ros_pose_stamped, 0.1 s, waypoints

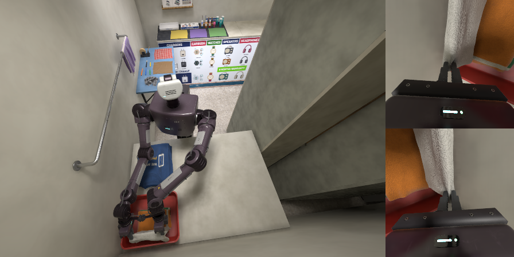R 780 -130 183, 58 17 -79, 76 22 61, 8. L 729 45 184, 59 16 -79, -76 -22 -61, 8. Base. Camera 608 225 1212, -51 -10 -85, -16 99 -2
right_pose: {position: {x: 0.7798, y: -0.1300, z: 0.1827}, orientation: {x: 0.569, y: 0.757, z: 0.257, w: 0.192}}
right_gripper: {position: 0.0080}
left_pose: {position: {x: 0.7290, y: 0.0449, z: 0.1838}, orientation: {x: -0.757, y: 0.570, z: -0.195, w: 0.255}}
left_gripper: {position: 0.0082}
base: {forward: 0.0000, left: 0.0000, turn_left: 0.000}

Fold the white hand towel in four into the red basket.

right_pose: {position: {x: 0.7834, y: -0.1296, z: 0.1805}, orientation: {x: 0.569, y: 0.756, z: 0.259, w: 0.194}}
right_gripper: {position: 0.0045}
left_pose: {position: {x: 0.7326, y: 0.0466, z: 0.1802}, orientation: {x: -0.757, y: 0.571, z: -0.191, w: 0.254}}
left_gripper: {position: 0.0055}
base: {forward: -0.0006, left: -0.0008, turn_left: 0.000}
